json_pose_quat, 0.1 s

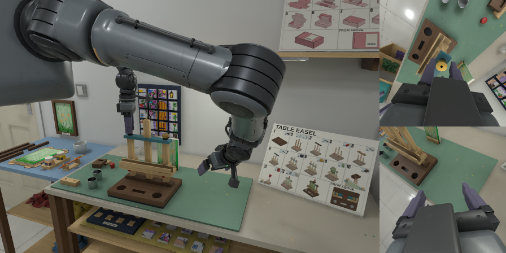R 487 -238 204, 28 68 -68, 93 -38 0, 94. L 408 175 275, 0 0 -100, 66 75 0, 38. Base. Camera -152 -757 605, 68 68 -29, 71 -71 0
{"right": {"position": [0.487, -0.238, 0.204], "rotation": [0.225, -0.759, -0.511, -0.334], "gripper": 0.094}, "left": {"position": [0.408, 0.175, 0.275], "rotation": [0.000, -0.351, -0.936, 0.001], "gripper": 0.038}, "base": [0.000, 0.000, 0.000]}

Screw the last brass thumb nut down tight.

{"left": {"rotation": [0.001, -0.132, -0.991, 0.000]}}
